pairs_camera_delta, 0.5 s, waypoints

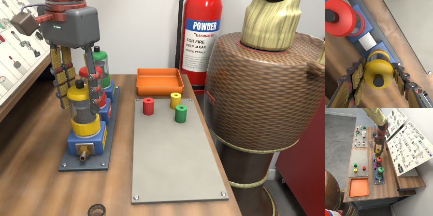R -164 -16 495, -4 85 53, 89 27 -37, 52. Camera 1242, 3 -85 -53

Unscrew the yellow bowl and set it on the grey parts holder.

position x=+1 y=+0 z=+0 rotation rx=+1.9 ry=-44.6 rz=-27.4 grip=-10
